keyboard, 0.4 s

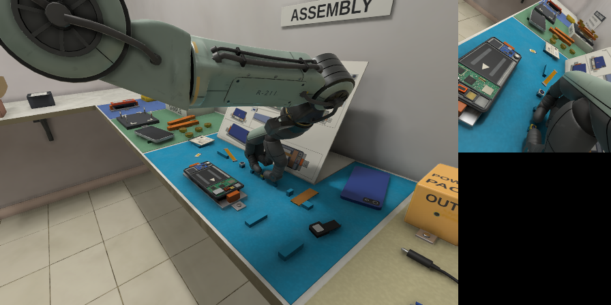R 72 294 484, 0 100 0, -51 0 86, 3, tips 22 41 129, 24 74 131, 8 53 90, -13 48 80. Camera 301, -2 43 90, 100 4 0

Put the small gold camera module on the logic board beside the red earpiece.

> x3 thumb -1 5 0 index 0 -6 0
